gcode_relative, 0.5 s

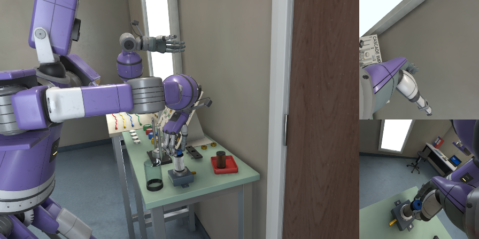R 441 57 118, -1 0 -100, -69 -72 0, 34, tips 15 22 124, 24 71 125, 6 71 125, -10 41 66. L 483 400 498, 94 -33 3, -32 -90 28, 96, tips 15 12 123, 21 -106 124, 4 -106 125, -13 -107 122. Base. Camera 442 -757 473, 1 96 -28, 100 -4 -8

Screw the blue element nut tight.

T1 G91 G1 X0.0 Y0.0 Z0.0 A0.0 B0.1 C-1.0 S11.5
T1 M100 (thumb) 1.4 19.0 -3.6
T1 M100 (index) -0.4 -9.5 -1.4
T1 M100 (middle) 0.0 -10.4 -2.6
T1 M100 (ring) 0.0 0.0 -2.6
